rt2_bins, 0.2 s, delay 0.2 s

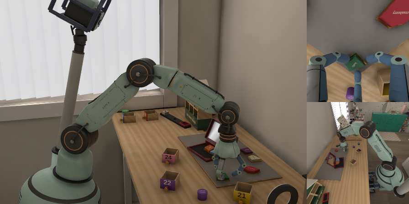R 503 -254 781, 0 0 -100, 27 -96 0, 45, tips 0 -30 132, 26 15 133, -27 15 133. Base. Camera -23 -1342 1467, 21 93 -31, 97 -23 -1

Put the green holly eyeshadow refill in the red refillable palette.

0 128 128 128 128 128 128 189 128 130 128 125 126 128 131 126 128 128 128 128
